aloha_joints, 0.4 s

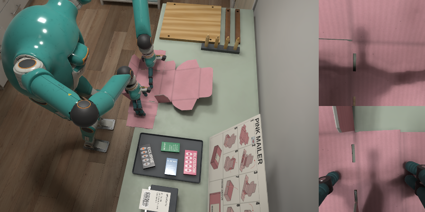R joints 108 58 -96 118 -110 68 -2, 477 -127 21, 27 -2 -96, 2 -100 3, 101, tips 0 -60 146, 12 58 147, -12 59 147. L joints 128 43 -120 103 -86 49 -7, 501 77 19, 16 1 -99, 1 -100 -1, 126, tips 0 102 126, 12 -101 129, -12 -102 129. Torso joints 422. Base. Camera 692 -752 1095, -11 50 -86, 99 16 -3
[2.233, 0.745, -2.086, 1.800, -1.504, 0.858, -0.120, 1.00, 0.000, 0.102, 0.126, 0.012, -0.101, 0.129, -0.012, -0.102, 0.129, 1.885, 1.013, -1.681, 2.064, -1.928, 1.189, -0.028, 0.80, 0.000, -0.060, 0.146, 0.012, 0.058, 0.147, -0.012, 0.059, 0.147, 0.422, 0.000, 0.000, 0.000]

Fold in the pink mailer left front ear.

[2.085, 1.309, -1.937, 1.990, -1.079, 0.738, -0.761, 1.00, 0.000, 0.083, 0.141, 0.012, -0.080, 0.143, -0.012, -0.081, 0.142, 1.854, 1.005, -1.695, 2.045, -1.948, 1.162, -0.033, 0.68, 0.000, -0.058, 0.146, 0.012, 0.058, 0.147, -0.012, 0.054, 0.148, 0.425, 0.000, 0.000, 0.000]
